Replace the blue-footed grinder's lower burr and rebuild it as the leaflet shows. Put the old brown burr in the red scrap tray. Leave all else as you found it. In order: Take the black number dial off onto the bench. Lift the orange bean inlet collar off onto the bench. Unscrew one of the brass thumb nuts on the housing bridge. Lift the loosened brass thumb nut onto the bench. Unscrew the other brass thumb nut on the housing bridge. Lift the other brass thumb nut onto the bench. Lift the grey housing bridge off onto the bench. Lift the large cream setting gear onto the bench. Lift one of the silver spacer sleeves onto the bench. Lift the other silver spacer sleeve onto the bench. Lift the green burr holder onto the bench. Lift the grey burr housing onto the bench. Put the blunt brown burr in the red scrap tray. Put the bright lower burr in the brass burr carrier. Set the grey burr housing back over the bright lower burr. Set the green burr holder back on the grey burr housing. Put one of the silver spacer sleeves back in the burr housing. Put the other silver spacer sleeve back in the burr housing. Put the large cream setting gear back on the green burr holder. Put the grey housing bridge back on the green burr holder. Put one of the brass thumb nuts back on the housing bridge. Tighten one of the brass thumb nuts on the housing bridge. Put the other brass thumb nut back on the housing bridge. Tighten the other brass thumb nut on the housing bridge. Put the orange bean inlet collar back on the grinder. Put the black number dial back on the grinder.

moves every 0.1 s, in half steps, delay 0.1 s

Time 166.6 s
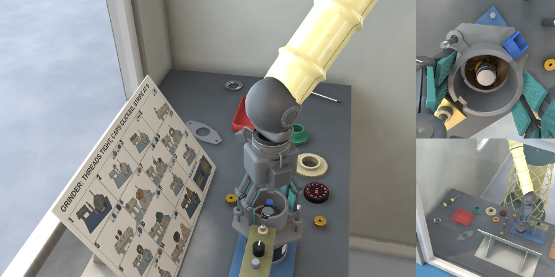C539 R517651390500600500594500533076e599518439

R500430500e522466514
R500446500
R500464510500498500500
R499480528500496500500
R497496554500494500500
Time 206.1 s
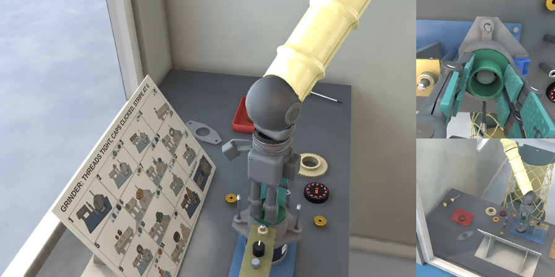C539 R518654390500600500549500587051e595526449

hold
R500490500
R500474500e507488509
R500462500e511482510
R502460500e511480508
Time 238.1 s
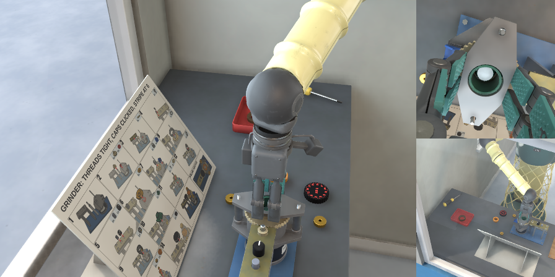C539 R518651391500600500474500403067e592551475

hold
R502488500
R500472500e505492507
R498462502e507488507
R496464510500498500500e507488509
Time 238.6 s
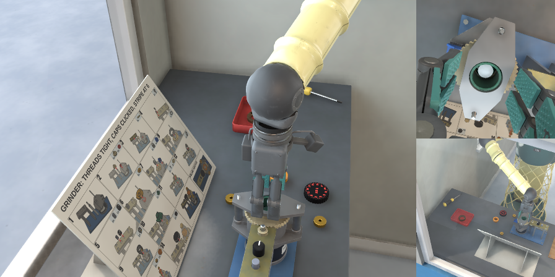C539 R517647391500600500474500404067e593549476

R488468526500492500470
R476470549500488500500
R466478569500486500500
R460488583500482500500e512514538
R462514581500480500500e506528535
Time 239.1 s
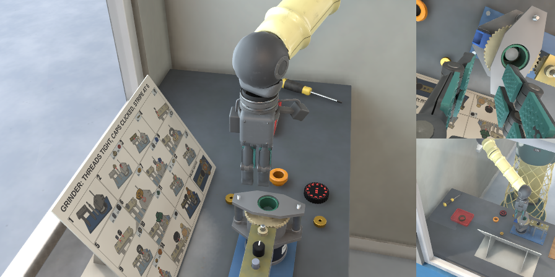C539 R511640405500600499485499401037e596549483

R463544575500482500500e501540529
R468570562500482500500e495550517
R474588550502480500500e492556511
R481596541502480500500e491558507
R484596534500480502500e491558505
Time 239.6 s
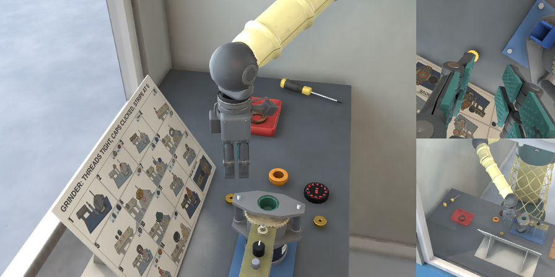C539 R503656421501600500502500400037e596559488

R488582524500484502500e493552503
R491562517500488502500
R494538509500492502500
hold
hold
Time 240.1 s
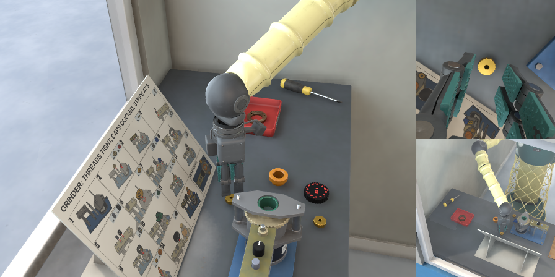C539 R501674427500600499513499401037e594571488

hold
hold
R500514498
R503530496502500500500
R503540496
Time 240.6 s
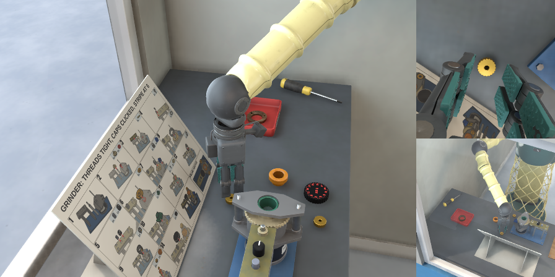C539 R501676426500600500513500401037e594572488

R503542496
R502536500
R500524500500500500500
R500512500
R500506498
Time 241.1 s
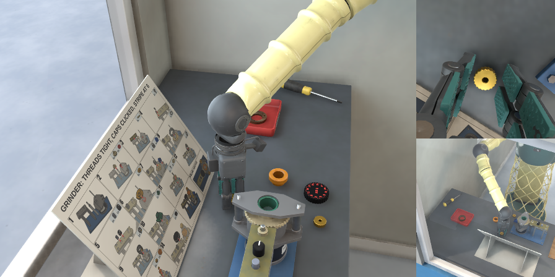C539 R501685426500600500513500401037e593576486

hold
R500500500500500500463
Re501508504
hold
hold
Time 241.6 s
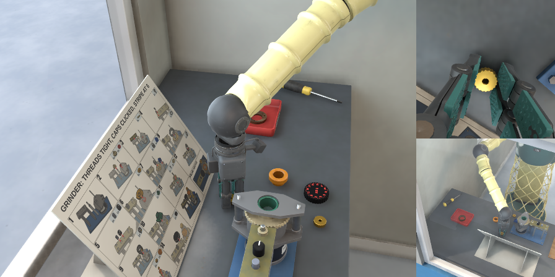C539 R501685426500600500513500401024e593577486

R500498500
R500490500
R500476498500498500500
R501454494500494500500
R502436486500488500500
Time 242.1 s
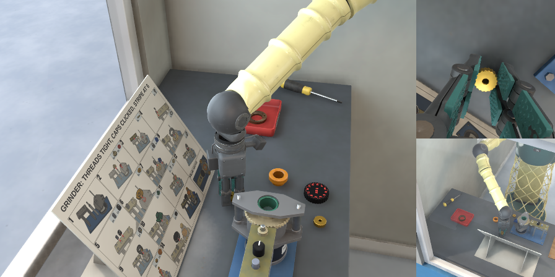C539 R501680426500600500515500401023e593574487

R504416476500484500500e506458503
R505408466500482498500e506458499
R503404458500480498500e504456490
R506408450500478498500
R505414442500480500500
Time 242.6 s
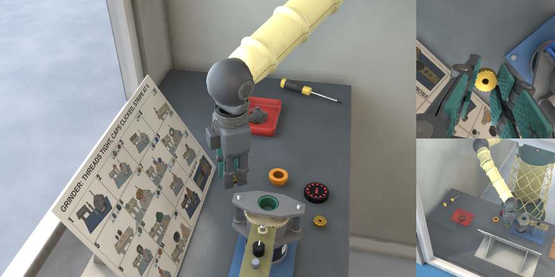C539 R502658418500600500530500405023e594565486

R507424432500480500500
R509448422500480500500e488482462
R507472422500482500500
R506494436500488498500
R505502454500492500500
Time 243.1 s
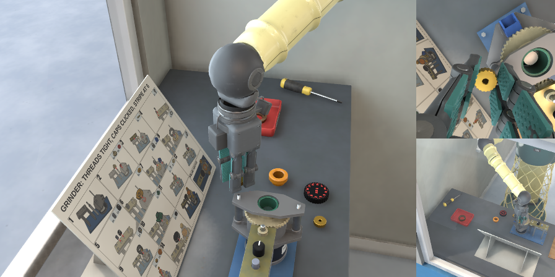C539 R504644398500600500547500412023e591556475

R504504474
R501500492500498500500
hold
hold
R500506498
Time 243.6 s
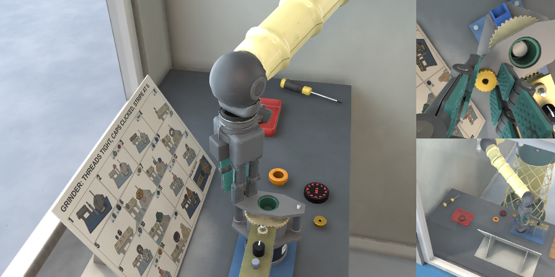C539 R504645394500600500549500413023e590556472

R500510498498500502500
R500514500
R500512500500508500500
R500510500500544500500
R500506498500584500500
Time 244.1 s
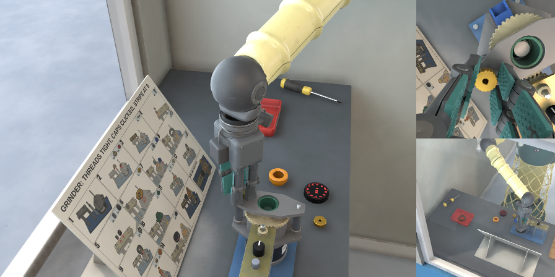C539 R504647394499600500544500410023e590557472

R500506498500604500500
R500506498498608500500
R500506498500606500500e502478486
R500506498500608500500
R500506498498608500500e501480484
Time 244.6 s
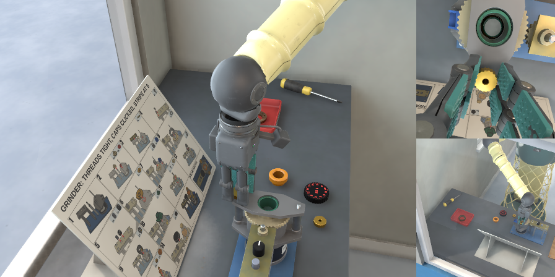C539 R504647394499600500444499417023e591549468

R500506498500608500500
R500506498500608500500e503478482
R500506498500608500500
R500506498500606500500
R500506498500608500500e502474476
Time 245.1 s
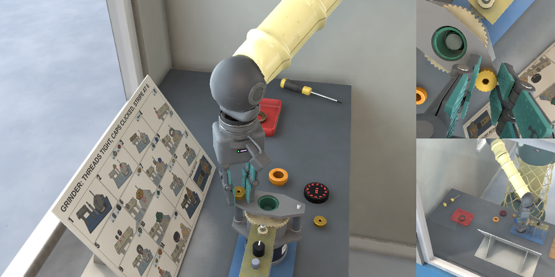C539 R504647394500600500400500492023e591543463

R500506498500608500500
R500506498500612500500
R500506498500612500500e505472466
R500504498500614500500
R500504498500612500500e506472464
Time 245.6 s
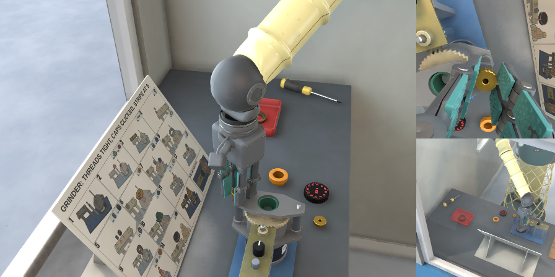C539 R504647394500600499450500587023e593533454

R500504498500612500500
R500504498500612500500
R500504498500614500500e506472448
R500504498500612500500
R500504500500612500500e506478448
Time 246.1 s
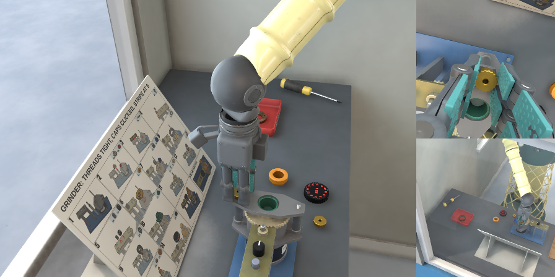C539 R504647394499600499541501591023e594527444

R500504500500612500500
R500504500500612500500
R500504500500614500500e510482441
R500504498500612500500
R500504500500592500500
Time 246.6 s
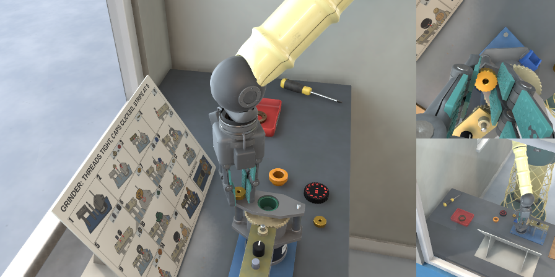C539 R504647394500600499600500500023e597520426

R500504500500548500500
hold
hold
R500504500500500500514
hold
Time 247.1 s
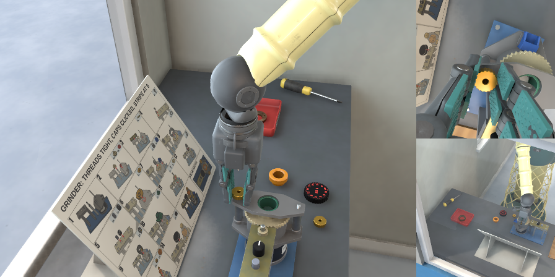C539 R504647394500600499598500479023e598519422

hold
hold
R502498500500494500500
R500498500500458500500e495504528
R500500500500416500500
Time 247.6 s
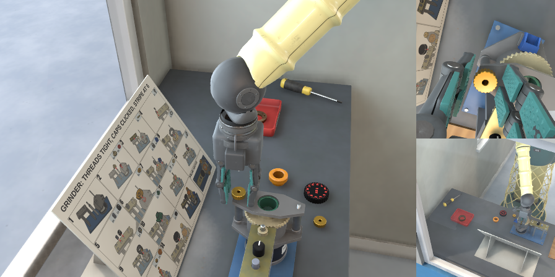C539 R504647394500600499600500492037e597520425

R500500502500394500500e488516559
R500500500500388500500
R500500498500388500500e488524559
R500500498500388500500
R500500500500388500500
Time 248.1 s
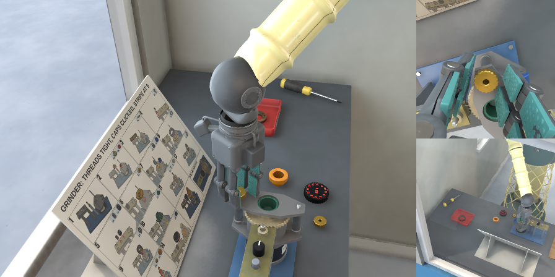C539 R504647394500600500558500581037e595525440

R500500500500390500500e491530553
R500500500500388500500
R500502500500390500500
R500500498500390500500e493532543
R502500498500390500500
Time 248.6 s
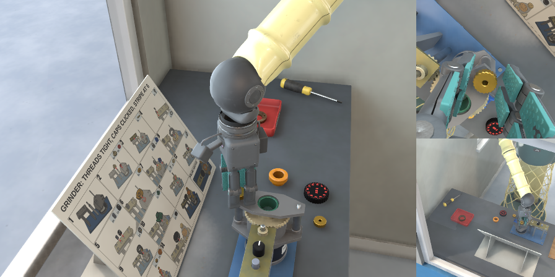C539 R504647394500600500459500591038e593533453

R500500500500390500500
R500500500500388500500e494532536
R500500500500392500500
R500502498500394500500e495534530
R500500500500394500500
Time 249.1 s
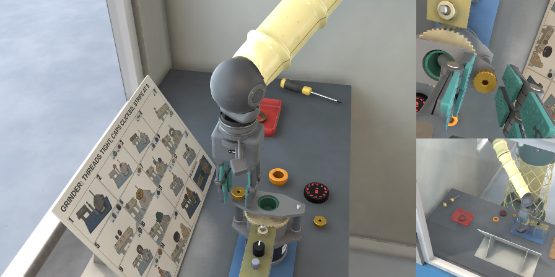C539 R504647394499600500401499512037e591542462

R500500500500394500500
R500500500500394500500e494530521
R502500498500394500500
R502502498500394500500e497528520
R500500498500394500500
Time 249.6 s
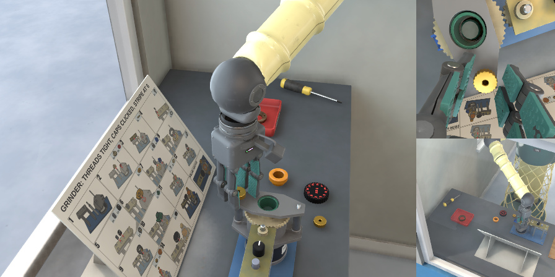C539 R504647394499600500436499423037e591549467

R500500500500394500500e497526516
R500498500500394500500
R500500500500394500500e497534518
R501502496500394500500e493576531
R500502498500410500500e494590536
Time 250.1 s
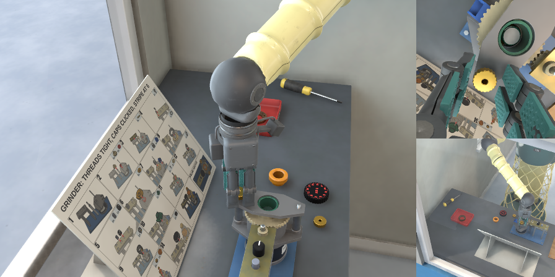C539 R504647394500600500530500405038e590560473

R500502502500452500500
R500500502500486500500
hold
R503500496500500500463
hold
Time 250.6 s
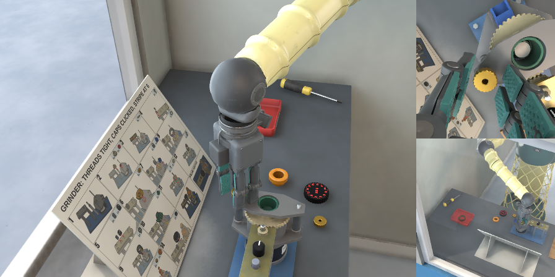C539 R504647394500600500550500413036e589566476

hold
hold
R500500498500518500500e499488494
R501500496500558500500e502438474
R500500498500592500500e504416462
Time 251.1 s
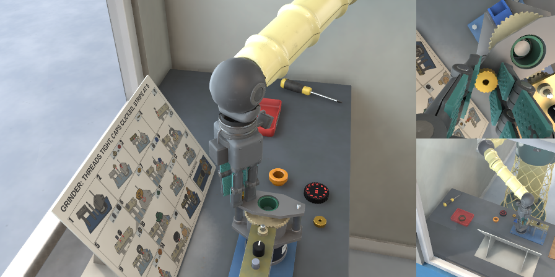C539 R504647395500600499533499405023e590561473

R500500498500606500500
R500500498502606500500e503466482
R500500498500606500500
R500500498500606500500e501476482
R500500498500606500500
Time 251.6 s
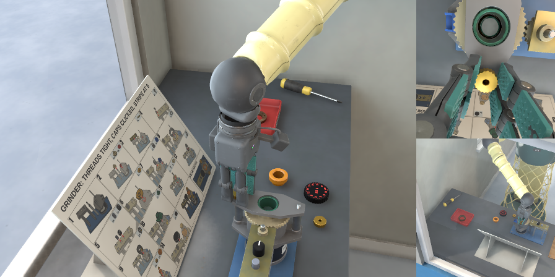C539 R504647395500600499438499421023e590549468

R500500498500606500500e503474482
R500498498500606500500
R498498498500606500500e502474478
R499498496500606500500
R499498496500608500500e502474474
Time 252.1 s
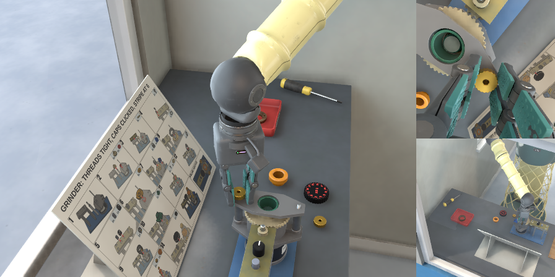C539 R504648394499600500400499509023e591542462

R498498498500608500500
R498498498500610500500
R498498498500610500500e505470466
R498498498500612500500
R498498498500612500500e506470462
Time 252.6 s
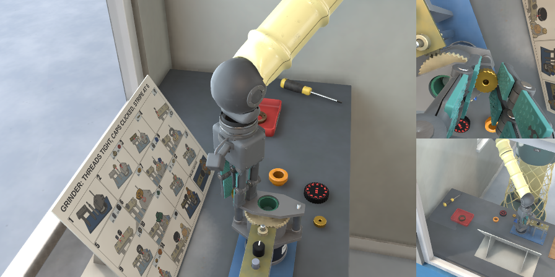C539 R504648394500600500447500585023e592535455

R498498498500610500500
R498498498500612500500
R498498498500612500500e508472453
R498498498500612500500
R498498500500612500500e508476449
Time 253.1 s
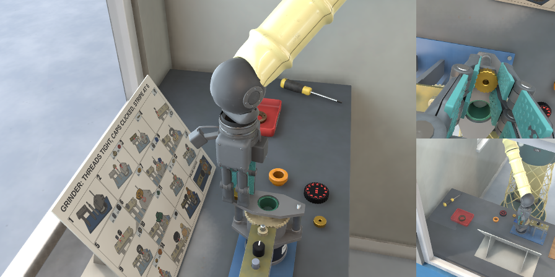C539 R504648394500600499556501583023e594526441

R498498500502612500500
R498498500502612500500e511478443
R498498500502612500500
R500498500502610500500
R500496500502578500500
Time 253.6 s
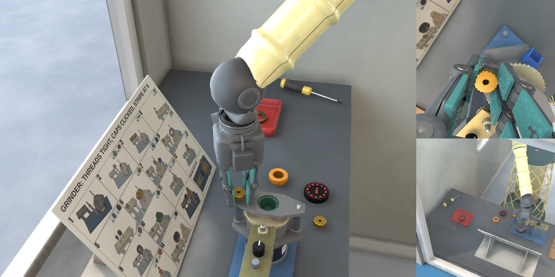C539 R504648394499600499600500493023e597520426

R500496500502532500500
hold
R500496500500500500500
R500496500500500500514
hold
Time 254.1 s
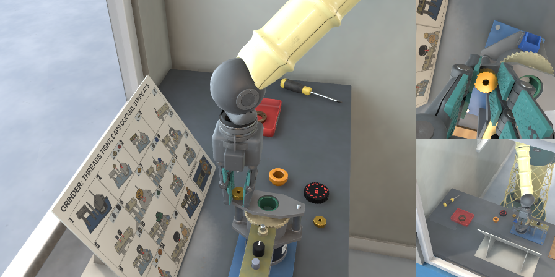C539 R504648394500600500598500479025e598520423

hold
hold
R500502498500498500500
R500502498500466500500e494506523
R500500500500422500500
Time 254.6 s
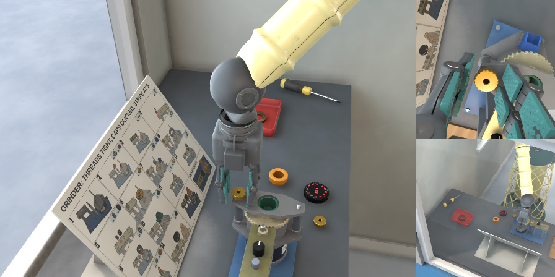C539 R504647393500600500599500489037e597520425

R500500502500396500500e488516559
R500500502500390500500
R500500500500388500500e488524561
R500500498500390500500
R502500498500388500500
